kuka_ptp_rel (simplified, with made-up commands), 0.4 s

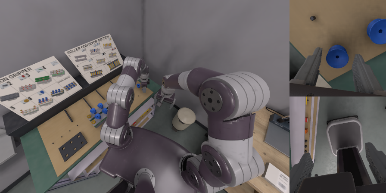R joints -38 15 17 105 0 43 38, 348 36 1062, 0 0 -100, 0 -100 0, 94. L joints 7 47 24 69 0 40 -74, 532 251 909, -1 0 -100, 92 40 -1, 54. Torso joints 769. Base. Camera 8 28 1632, 51 21 -83, 38 -92 0

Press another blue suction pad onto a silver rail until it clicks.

L: PTP_REL {A1 0.03, A2 2.27, A3 0.41, A4 -1.22, A5 0.00, A6 -1.47, A7 -0.03}
